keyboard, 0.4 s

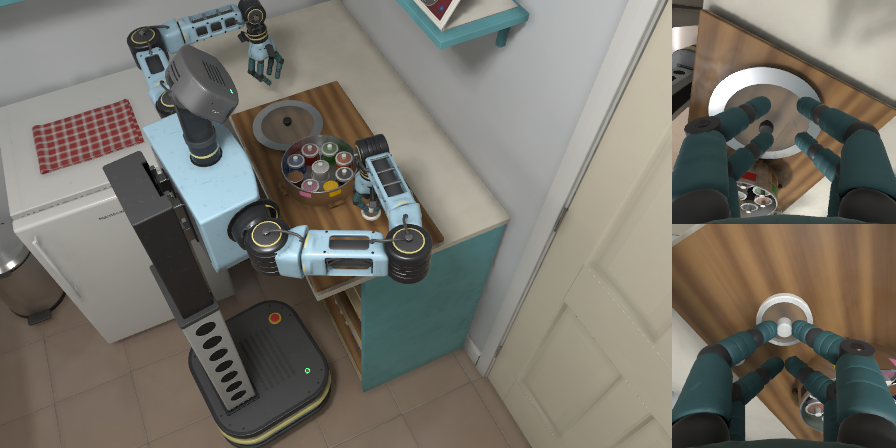R 49 1210 941, 1 99 10, -100 1 -1, 10, tips 19 -12 131, 19 14 131, -19 8 130, -19 -8 130. L -252 1187 1422, 9 99 -7, 65 0 76, 21, tips 18 18 131, 19 -19 131, -19 -18 131, -19 18 131. Base. Camera 1337, -3 81 58, 100 4 0

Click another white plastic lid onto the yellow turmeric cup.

R> a68 f1 w78 q9 x10 thumb 0 -2 0 index 0 1 0 middle 0 1 0 ring 0 -1 0
